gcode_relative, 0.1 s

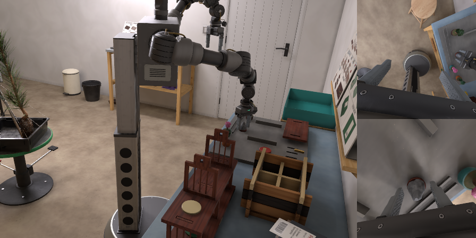R 522 60 44, 0 -1 -100, -87 -50 1, 60. L 359 360 424, 0 0 -100, 50 -87 0, 110. Base. Camera 96 -1434 732, 4 92 -40, 100 -2 4

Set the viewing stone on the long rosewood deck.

T1 G91 G1 X-0.1 Y-0.3 Z-2.0
